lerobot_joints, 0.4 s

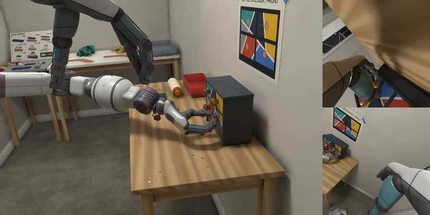R joints 148 57 -72 111 84 -97 52, 687 -250 414, 0 0 -100, 100 0 0, 119, tips 21 -14 152, 30 130 154, 6 130 155. L joints 103 51 -76 91 52 -9 -82, 995 218 88, 100 1 0, -1 94 34, 29, tips 22 -34 153, 34 -83 154, 9 -83 154. Torso joints 276. Base. Camera 749 -716 536, 7 92 -38, 99 -10 -7
{"right_j1.pos": 147.6, "right_j2.pos": 57.2, "right_j3.pos": -72.3, "right_j4.pos": 111.1, "right_j5.pos": 83.6, "right_j6.pos": -97.1, "right_j7.pos": 52.2, "right_grip.pos": 100, "right_thumb_x.pos": 21.3, "right_thumb_y.pos": -13.6, "right_thumb_z.pos": 151.9, "right_index_x.pos": 29.9, "right_index_y.pos": 129.6, "right_index_z.pos": 153.6, "right_middle_x.pos": 5.8, "right_middle_y.pos": 130.2, "right_middle_z.pos": 154.5, "left_j1.pos": 103.5, "left_j2.pos": 51.1, "left_j3.pos": -75.7, "left_j4.pos": 90.7, "left_j5.pos": 51.9, "left_j6.pos": -9.2, "left_j7.pos": -81.9, "left_grip.pos": 24, "left_thumb_x.pos": 21.9, "left_thumb_y.pos": -33.6, "left_thumb_z.pos": 153.1, "left_index_x.pos": 33.9, "left_index_y.pos": -82.9, "left_index_z.pos": 154.3, "left_middle_x.pos": 8.9, "left_middle_y.pos": -82.7, "left_middle_z.pos": 153.9, "t1.pos": 275.9, "forward.pos": 0.0, "left.pos": 0.0, "turn_left.pos": 0.0}

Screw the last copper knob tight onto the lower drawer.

{"right_j1.pos": 147.6, "right_j2.pos": 57.2, "right_j3.pos": -72.3, "right_j4.pos": 111.1, "right_j5.pos": 83.6, "right_j6.pos": -97.1, "right_j7.pos": 52.2, "right_grip.pos": 100, "right_thumb_x.pos": 21.2, "right_thumb_y.pos": -13.5, "right_thumb_z.pos": 151.9, "right_index_x.pos": 30.0, "right_index_y.pos": 129.5, "right_index_z.pos": 153.6, "right_middle_x.pos": 5.7, "right_middle_y.pos": 130.2, "right_middle_z.pos": 154.5, "left_j1.pos": 103.5, "left_j2.pos": 51.1, "left_j3.pos": -75.8, "left_j4.pos": 90.7, "left_j5.pos": 51.9, "left_j6.pos": -9.1, "left_j7.pos": -82.1, "left_grip.pos": 18, "left_thumb_x.pos": 20.9, "left_thumb_y.pos": -38.6, "left_thumb_z.pos": 153.1, "left_index_x.pos": 33.9, "left_index_y.pos": -78.9, "left_index_z.pos": 154.3, "left_middle_x.pos": 8.9, "left_middle_y.pos": -78.7, "left_middle_z.pos": 153.9, "t1.pos": 275.9, "forward.pos": 0.0, "left.pos": 0.0, "turn_left.pos": 0.0}
